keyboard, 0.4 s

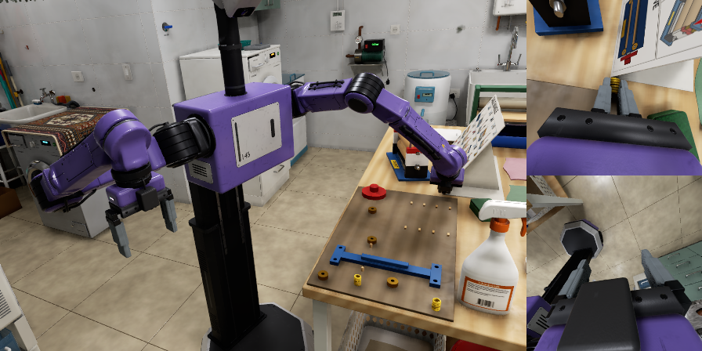R -261 391 609, 0 100 0, -68 0 -73, 94. L 578 622 1137, 28 77 57, 90 0 -44, 16. Base. Camera 661, -4 42 91, 100 9 0

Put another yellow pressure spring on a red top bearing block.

L> a16 r12 s15 k10 j5 x6
